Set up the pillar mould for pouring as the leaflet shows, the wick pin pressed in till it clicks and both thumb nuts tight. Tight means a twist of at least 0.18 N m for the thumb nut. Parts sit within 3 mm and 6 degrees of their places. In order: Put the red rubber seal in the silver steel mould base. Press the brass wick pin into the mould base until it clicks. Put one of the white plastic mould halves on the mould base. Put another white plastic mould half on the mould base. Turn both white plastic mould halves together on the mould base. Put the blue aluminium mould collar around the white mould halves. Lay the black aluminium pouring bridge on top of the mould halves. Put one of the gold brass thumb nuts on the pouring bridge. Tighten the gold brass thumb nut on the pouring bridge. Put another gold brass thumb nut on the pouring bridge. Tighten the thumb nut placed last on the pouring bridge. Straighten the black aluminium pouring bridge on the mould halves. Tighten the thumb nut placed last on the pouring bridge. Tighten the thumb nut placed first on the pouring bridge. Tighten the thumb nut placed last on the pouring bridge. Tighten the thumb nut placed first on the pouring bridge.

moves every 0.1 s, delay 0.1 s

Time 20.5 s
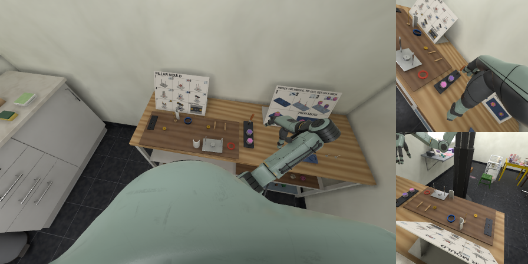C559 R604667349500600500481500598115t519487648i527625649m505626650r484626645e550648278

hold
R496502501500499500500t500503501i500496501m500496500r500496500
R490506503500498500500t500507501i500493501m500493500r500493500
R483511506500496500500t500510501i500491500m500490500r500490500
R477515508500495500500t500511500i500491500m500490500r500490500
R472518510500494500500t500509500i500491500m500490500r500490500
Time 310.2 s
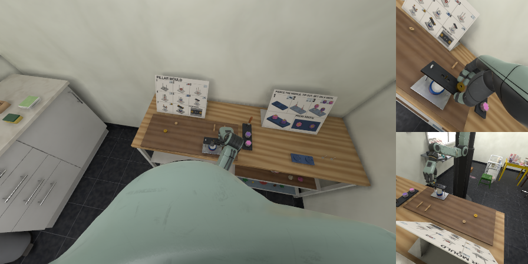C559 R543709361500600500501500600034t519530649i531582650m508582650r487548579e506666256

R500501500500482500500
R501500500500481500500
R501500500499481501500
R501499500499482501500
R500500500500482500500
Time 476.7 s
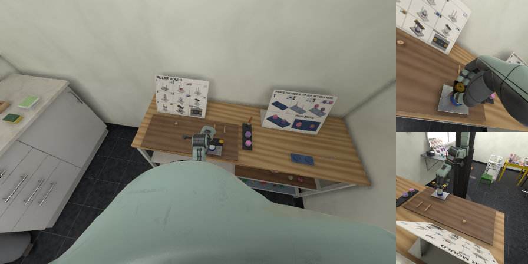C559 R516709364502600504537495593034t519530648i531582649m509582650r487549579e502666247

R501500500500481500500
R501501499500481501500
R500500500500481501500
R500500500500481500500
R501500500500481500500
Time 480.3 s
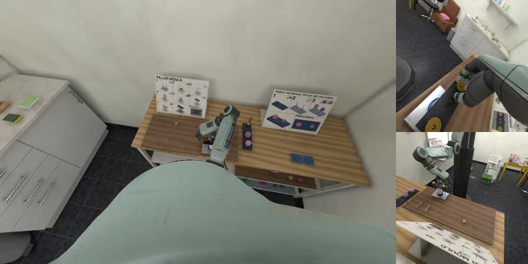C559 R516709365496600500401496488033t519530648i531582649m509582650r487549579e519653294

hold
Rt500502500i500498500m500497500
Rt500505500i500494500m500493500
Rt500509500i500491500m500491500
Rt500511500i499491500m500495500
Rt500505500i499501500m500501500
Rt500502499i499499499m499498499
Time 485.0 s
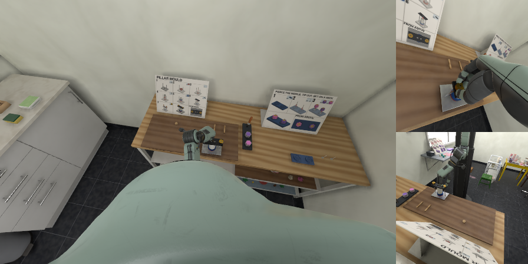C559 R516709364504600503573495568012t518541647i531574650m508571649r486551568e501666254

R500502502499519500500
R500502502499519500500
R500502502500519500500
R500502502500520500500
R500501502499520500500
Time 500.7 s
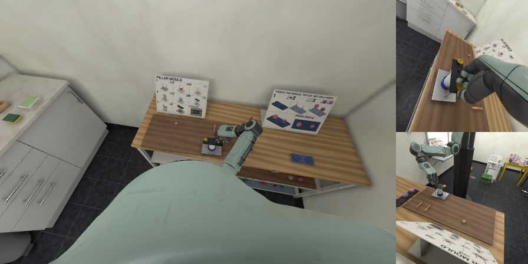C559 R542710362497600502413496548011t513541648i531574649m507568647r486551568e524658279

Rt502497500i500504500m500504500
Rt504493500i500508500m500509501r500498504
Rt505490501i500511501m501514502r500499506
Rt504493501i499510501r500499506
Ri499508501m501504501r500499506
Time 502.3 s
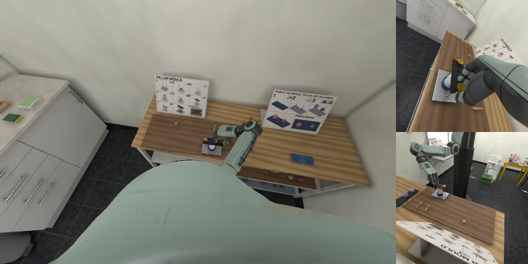C559 R542710362496600502413496548028t519534649i531584650m508578650r487548579e524658279

Rt501500500i500496500m500499500
Rt501505499i500499499m500497499r500500499
Rt501510497i499498498m500495498r500500497
Rt501511497i499497499m500494498r500500496
Rt501508498m500496499
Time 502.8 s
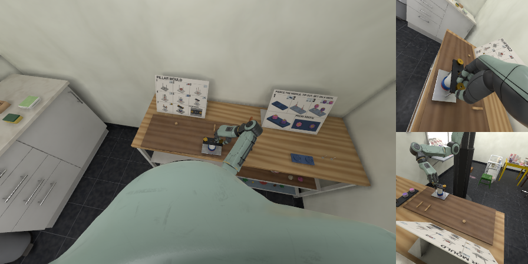C559 R542710361496600502413496548016t519539648i531575649m508573649r487548578e524658279

Rr500500497
Rr500500497
Rt501509497m499495498r500500497
R500500500500501500500t501511497i500497499r500501497
R500500500500504500500r500501497
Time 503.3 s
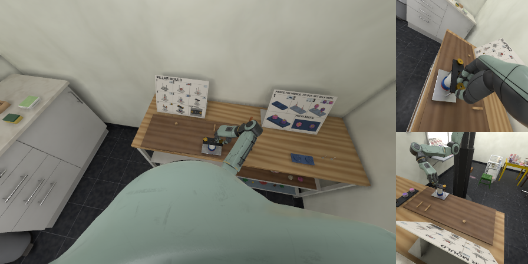C559 R542710361496600502413496548015t519539648i530575649m508572649r487548573e524658279

R499500500500507500500i500496499r500501497
R499500499500509499500r500501497
R499500499500509500500r500501498
R498500500500505500500m500496499r500502498
hold
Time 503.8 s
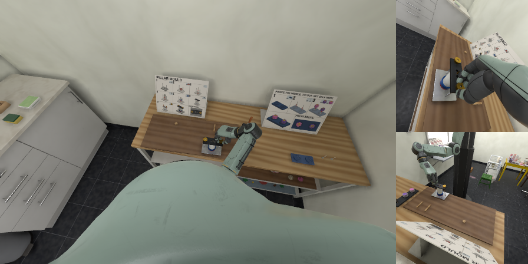C559 R542710361497600503419496559012t518541648i531574649m508570649r487550568e522660276

R499500500
hold
R499500500500501500500
R499500500500504500500
R499500499501508500500
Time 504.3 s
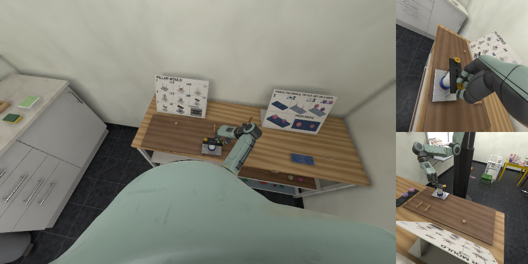C559 R542710361497600503420496560012t518541648i531574649m508570649r487552567e522660276

R499500500501509500500
R499500500500509500500
Rt505510497
hold
hold
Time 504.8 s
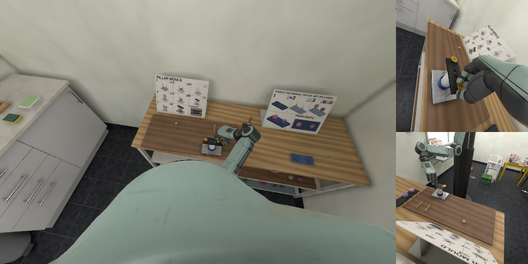C559 R542710361498600503429496570012t517541648i531574649m508570649r487552567e519661272

Rt503505499i499499500m500498499
Rt499500500i500499500m501500500
Ri500500499m500501500
Rt499499500i500501500m500501500
Rt500499500i500502500m500502500r500500501
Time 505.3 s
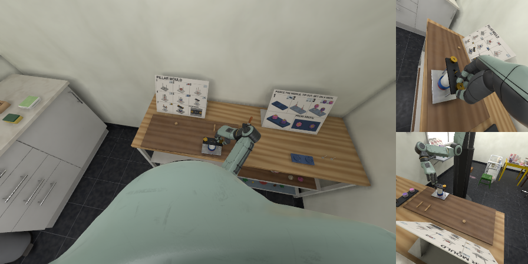C559 R542710361498600503429496570014t516539648i531574649m508571649r487552567e519662272

R499500500t501498500i500502500m500502500
Ri500501500m500502500
Ri500499500m500502500
Ri500498500
hold
Rt500501500i500498500m500499500
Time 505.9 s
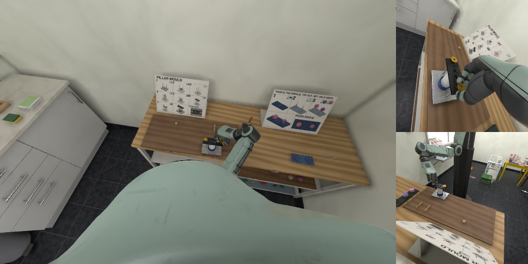C559 R542710361498600503429496570018t517537648i531575649m508574649r486552568e519662272

Rm500499500
Ri500498500
R500500500500499500500
R500500500500496500500
R501500500500493500500t500501499
R501500500500492500500
R500501500500492500500r500499500
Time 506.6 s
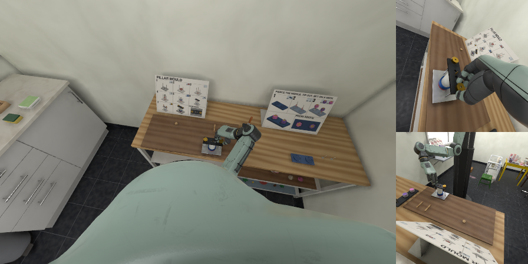C559 R542710361497600503424496565017t517538648i531574650m508574650r486552568e520661273

R500500500500492500500
R500500499499494500500
hold
R500500500500500500500t500500501m500501500
hold
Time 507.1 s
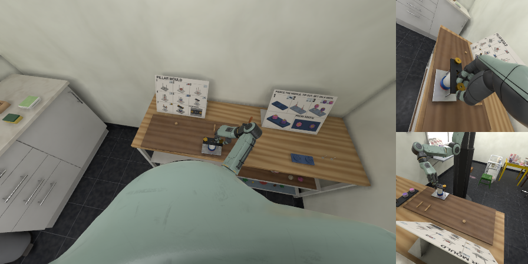C559 R542710361497600503418496557017t517538647i531574649m508574650r487551568e522660276

hold
R500500500500497500500
R500500500500494500500i499500499m500499500
R500500500500492500500
R500500500500491500500
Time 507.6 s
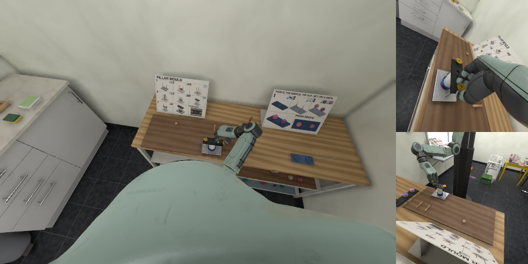C559 R542710361497600503415496552018t517538648i531574649m508575650r487551568e523659277

R500500500500492500500
R500500500500494500500i500499500
R500500500499496500500t500500499
hold
R500500500500500500500
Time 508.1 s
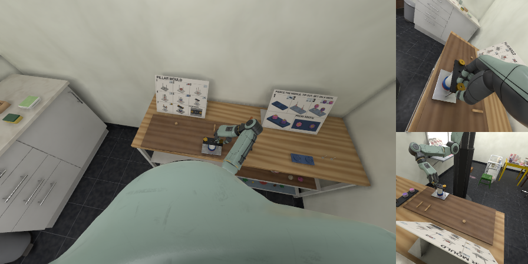C559 R542710361497600502409496542018t517537648i531574649m508574650r487551568e525657281

hold
Rt500498500i501501500m499502500
R500500500500497500500t501494501i501507501m500509500r500499504
R500500500500494500500t502494501i500508501m500510500r500498507
R500500500500491500500m501507500r500497508
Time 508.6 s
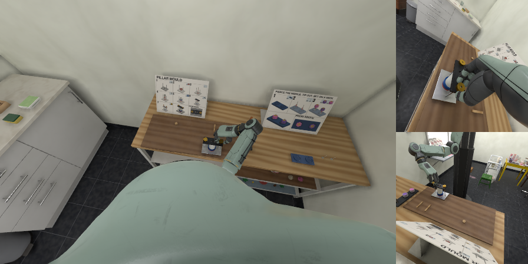C559 R542710361497600502408496539026t517534648i531578649m507580650r487550570e525657282

R500500500500488500500m500501500r500499506
R500500500500486500500t501499500m500499500r500500504
R500500500500486500500r500500503
R500500500499486500500r500500502
R501500500499487500500
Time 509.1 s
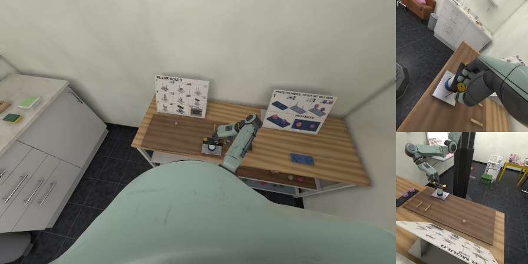C559 R542710361496600502401496516033t519531648i531582650m508583650r487548579e528654288

R501499500500490500500
R500499499500493500500
R499500499500496499500
hold
hold
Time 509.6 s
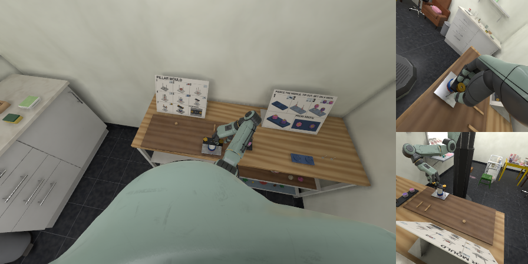C559 R542710361496600501400496502033t519531648i531582650m508583650r487548580e530651292

Rt500503500i500497500m500497500
Rt500506500i500493500m500494500
Rt500509500i500491500m500491500
Rt500503500i500499500m500497500
Rt501506498i499498499m500498499r500500499
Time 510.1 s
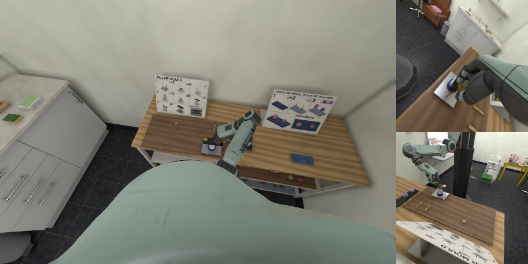C559 R542710361496600501400496502020t519537649i531575650m508576650r487548580e530651292

Rt502518494i499491497m500492496r500500497
Rt503527491i498485496m500487495r500500496
hold
R500500500500510500500i498488496r500500497
R499500500500529500500t502524491r500500497
R499501499500542500500r500500497
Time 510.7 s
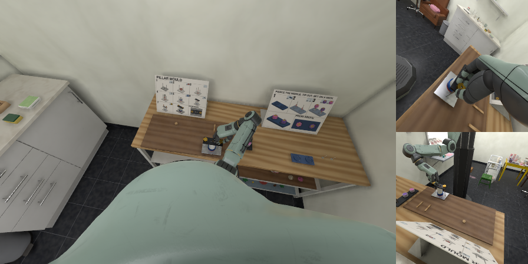C559 R542710361496600501400496508014t520541648i531573650m508574649r487548575e529652291

R499501500501547500500m499488495r500501497
R499500501501542500500
R499500501501524500500t505522492r500501497
hold
R500501502t504523491i498491497m500487495r500501497
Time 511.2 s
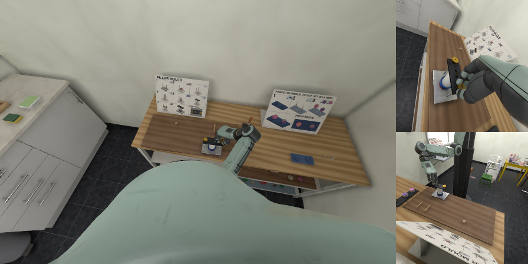C559 R542710361497600503429496570010t518542647i531569648m508574649r487550571e519662272

Rm500488495
Rt502515495i499495498m500492497r500501500
Rt500503499i500499499m500499499r500499502
Rt500499500i500501500m500501500
Rt500499500i500502500m500501500
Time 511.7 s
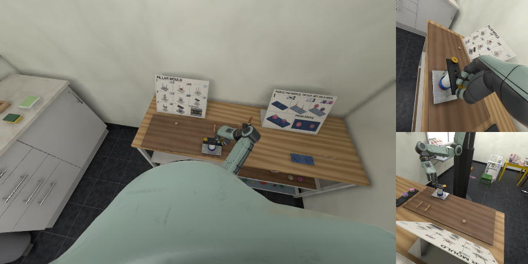C559 R542710361497600503429496570011t519541647i531569648m508574649r487550569e519662272

Rt499499500i499502500m500502500r500500501
Rt499499500i499502500m500502500r500500502
Rt499496500i500505500m500505500
Rt500492500i500509501m500506500r500499505
Rt500492501r500499506
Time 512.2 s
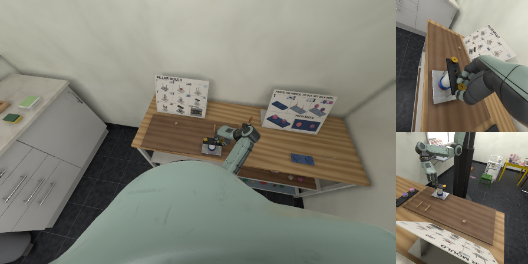C559 R542710361497600503429496570019t519537648i531574648m508577649r487549572e519662271

Rt501496501i500505501m500502501r500499506
hold
Rr500500502
hold
Rr500500501
hold
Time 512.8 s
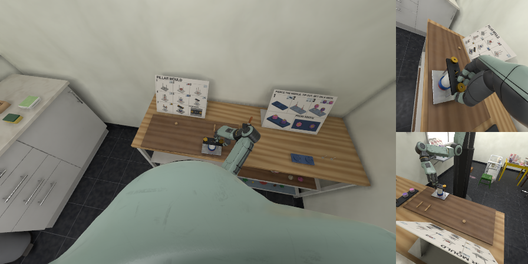C559 R542710361497600503429496570032t519530649i531582650m508582650r487548579e519662271

hold
R500500500500496500500
R500500500500492500500
R500500500500489500500
R500500500500486500500
R500500501500483500500
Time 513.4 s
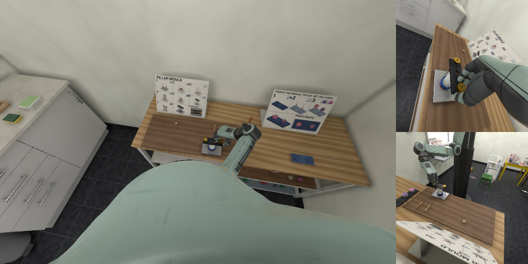C559 R542710361497600503420496560032t519530649i531582650m508582650r487548580e521661274

R500500501499482500500m500501500
R501500500499482500500
R501500500500483500500
R500500500500483500500
R500500500499483500500
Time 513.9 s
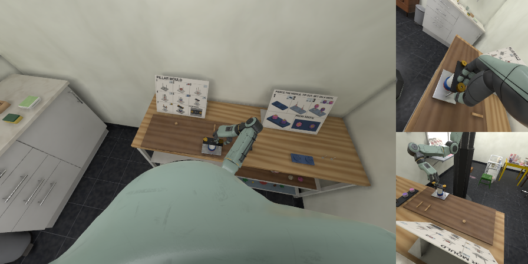C559 R542710361497600502405496530033t519530649i531582650m508582650r487548580e526656283

R500500500499484500500
R500500501500485500500
R500499501500488500500
R500499500499492500500
hold
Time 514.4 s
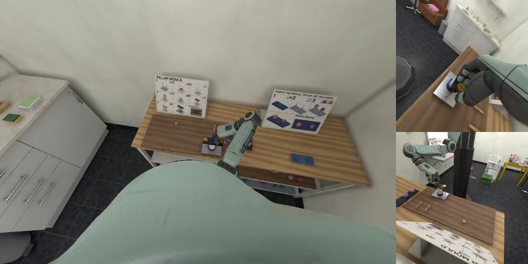C559 R542710361496600501400496503033t519530649i531582650m508582650r487548580e529652291

hold
hold
Rt500503500i500499500m500497500
Rt500506500i500495500m500494500
Rt500509500i500492500m500491500
Rt500505500i500490500m500495500
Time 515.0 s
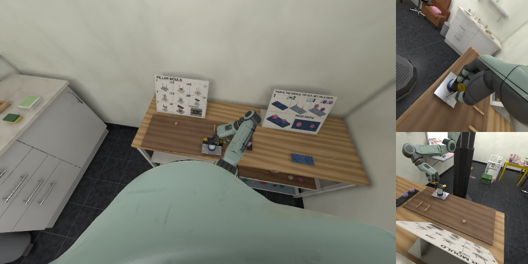C559 R542710361496600500400496502025t520534649i531579650m508578650r487548580e530651293

R500500500t500502499i499500500m500498499
Rt501511496i499497498m500495497r500500498
Rt502521494i499492497m500489496r500500496
Rt501519495
R500499500501506500500i499492498r500500496
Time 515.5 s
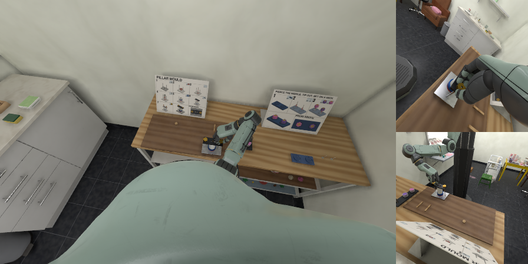C559 R542710361496600500400496502014t520540648i531574649m508574649r487548577e530651292

R499500499501523500500r500500497
R499501499500539500500r500500497
R498501499500545500500t502519494i498492498m499490496r500501497
R498500499501545500500t503524491i498490497m499487495r500501497
R498500499501530500500t505525490m499486494r500501497
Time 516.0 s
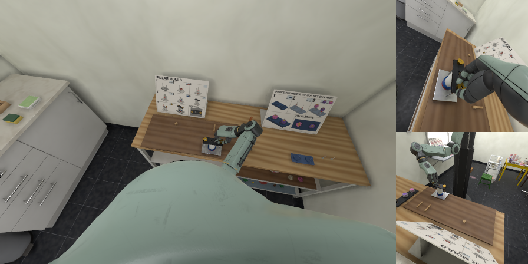C559 R542710361497600502418497557011t517542648i531571649m508573650r487549572e523659279

R499500500501511500500t506524491r500501497
R499500501t508523492i498493498
hold
Rt507517494i498495498m500490496r500501499
Rt502507498i500498499m500496499r500501500
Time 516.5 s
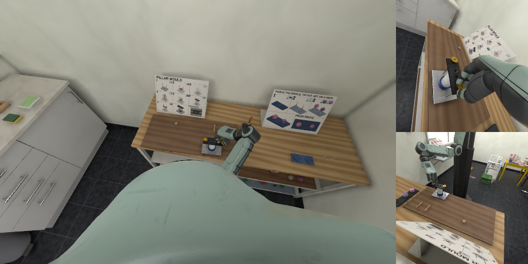C559 R541710361497600504429496570010t516542648i531570649m508573650r487550568e518662271

Rt499500500i501500500m500501500r500500501
Rr500499501
Rt500500499i500501500m500501500
Ri499501500m500501500
Rt501499500i499503500m500503500
Rt502494500i500508500m500507499r500499503
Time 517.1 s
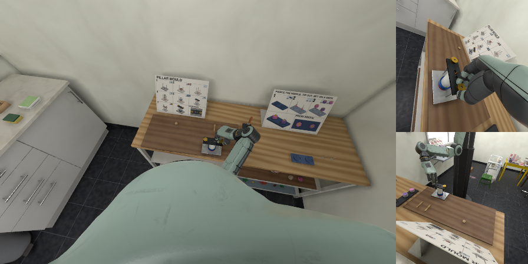C559 R541710361498600504429496570015t515539648i531571649m508575650r487550569e518662271

Rt504490501i500512501m500508500r500499506
Rt504491501i500508501m500505500r500499507
Rt503496500r500499506
Rt501500500r500500505
hold
